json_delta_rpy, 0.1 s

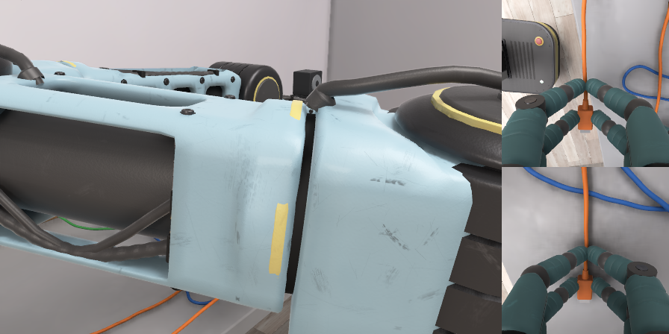R 516 42 15, 0 0 -100, 98 18 0, 0, tips 19 -4 131, 19 8 132, -19 12 131, -19 -13 131. L 392 130 62, 0 0 -100, 100 8 0, 0, tips 19 7 132, 19 -7 132, -19 -13 131, -19 13 131. Base. Camera -12 415 369, 76 -56 -32, -59 -81 0

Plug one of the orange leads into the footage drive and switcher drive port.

{"right": {"position": {"x": 0.3, "y": 0.0, "z": 9.6}}}
